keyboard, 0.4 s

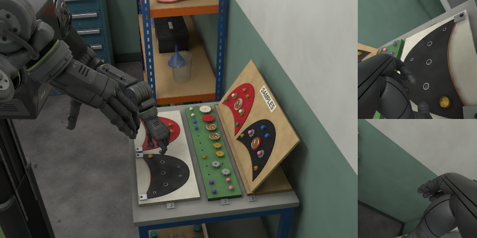R -128 377 490, 0 100 0, 100 0 -5, 81, tips 13 -10 103, 18 89 104, 3 90 105, -11 90 102, -24 88 86. L -93 888 1005, -1 100 0, -66 0 75, 18, tips 14 -18 91, 14 -61 92, 6 -36 62, -9 -34 55, -18 -33 49. Base. Camera 923, -1 60 80, 100 2 0

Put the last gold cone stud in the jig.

R> d1 L> d89 r2 s1 q13
